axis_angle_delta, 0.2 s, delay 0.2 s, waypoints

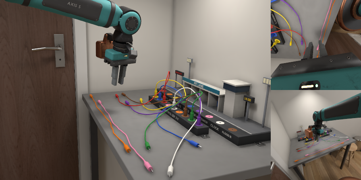R 538 176 125, -7 20 -98, -92 -39 -1, 20. Camera 292 -757 342, 31 92 -25, 95 -32 1

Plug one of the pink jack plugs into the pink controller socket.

position: -4.1 9.8 -5.0; rotation: 0.72 0.17 -0.67 30.9
